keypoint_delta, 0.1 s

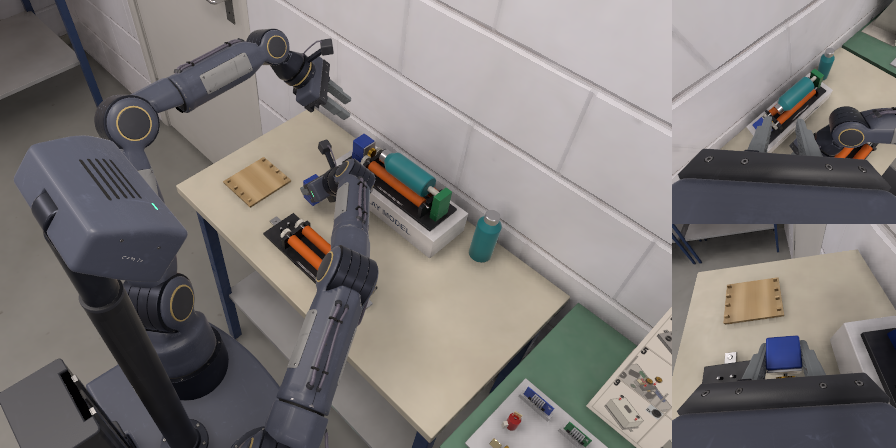R -49 1102 1011, -44 71 55, 78 0 63, 42. L 25 846 1013, 69 72 7, -6 16 -99, 34. Base. Camera 1176, 1 78 63, 100 -1 0

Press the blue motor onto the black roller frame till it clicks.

R473486472506500503486500490 L500500500 B500500500
